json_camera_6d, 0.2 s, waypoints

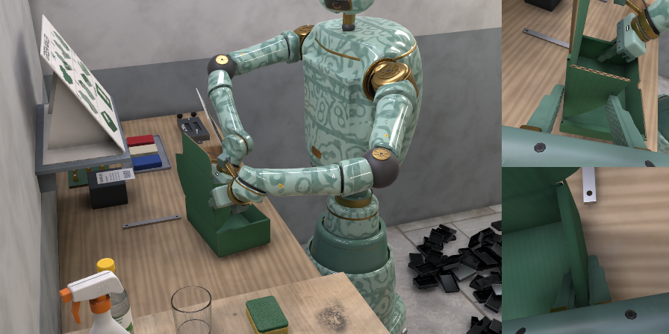R -126 121 1721, -42 89 19, -46 -38 80, 9. L -70 86 1462, -36 23 91, 89 -22 40, 52. Base. Camera 917, -2 -89 -46
{"right": {"position": [-0.126, 0.121, 1.721], "rotation": [-0.786, -0.250, -0.565, -0.455, -0.384, 0.803], "gripper": 0.009}, "left": {"position": [-0.070, 0.086, 1.462], "rotation": [-0.288, -0.950, 0.124, 0.889, -0.217, 0.403], "gripper": 0.052}, "base": [0.000, 0.000, 0.000]}

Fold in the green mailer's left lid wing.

{"right": {"position": [-0.125, 0.121, 1.721], "rotation": [-0.785, -0.248, -0.568, -0.454, -0.393, 0.799], "gripper": 0.007}, "left": {"position": [-0.085, 0.075, 1.474], "rotation": [-0.264, -0.963, 0.056, 0.889, -0.220, 0.402], "gripper": 0.040}, "base": [0.000, 0.000, 0.000]}
